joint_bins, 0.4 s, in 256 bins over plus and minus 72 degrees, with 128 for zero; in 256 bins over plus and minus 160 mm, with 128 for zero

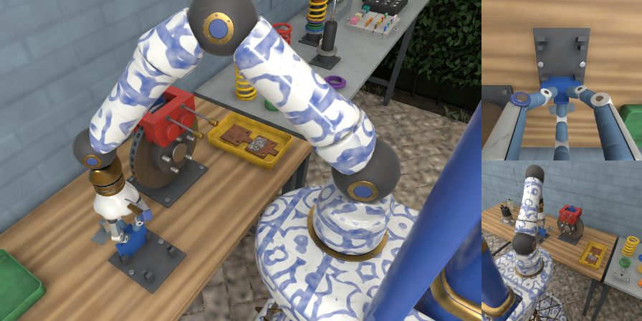R joints -17 40 16 101 -16 41 -18, 478 230 98, 0 0 -100, 50 87 0, 19, tips 0 -17 147, 14 8 147, -16 9 147. Torso joints 534. Base. Camera -11 470 780, 41 -58 -70, -83 -56 -2

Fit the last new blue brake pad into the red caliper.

128 129 128 128 128 128 128 0 128 134 127 122 125 127 134 125 127 128 128 128 128
